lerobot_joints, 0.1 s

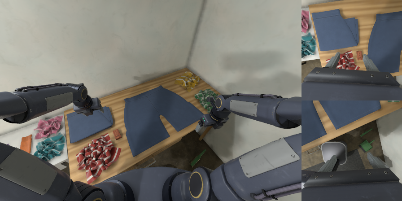R joints 19 6 -3 123 -24 45 -11, 334 -338 1011, 3 1 -100, 10 -99 0, 99. L joints -19 16 -23 111 -25 40 23, 467 272 1052, 26 5 -96, 18 -98 0, 73. Torso joints 585. Base. Head -6 49. Camera 58 0 1596, 65 -7 -76, -10 -100 1
{"right_j1.pos": 18.5, "right_j2.pos": 6.0, "right_j3.pos": -3.0, "right_j4.pos": 122.6, "right_j5.pos": -24.5, "right_j6.pos": 44.9, "right_j7.pos": -11.3, "right_grip.pos": 90, "left_j1.pos": -18.6, "left_j2.pos": 16.0, "left_j3.pos": -22.8, "left_j4.pos": 110.6, "left_j5.pos": -24.8, "left_j6.pos": 39.8, "left_j7.pos": 22.6, "left_grip.pos": 66, "t1.pos": 584.8, "forward.pos": 0.0, "left.pos": 0.0, "turn_left.pos": 0.0, "pan.pos": -5.6, "tilt.pos": 48.8}

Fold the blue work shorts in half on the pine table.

{"right_j1.pos": 13.5, "right_j2.pos": 9.0, "right_j3.pos": -0.1, "right_j4.pos": 124.8, "right_j5.pos": -27.2, "right_j6.pos": 41.5, "right_j7.pos": -3.8, "right_grip.pos": 86, "left_j1.pos": -20.1, "left_j2.pos": 22.6, "left_j3.pos": -23.2, "left_j4.pos": 107.4, "left_j5.pos": -25.4, "left_j6.pos": 35.2, "left_j7.pos": 27.1, "left_grip.pos": 66, "t1.pos": 584.8, "forward.pos": 0.2, "left.pos": -0.1, "turn_left.pos": 0.0, "pan.pos": -5.7, "tilt.pos": 48.8}
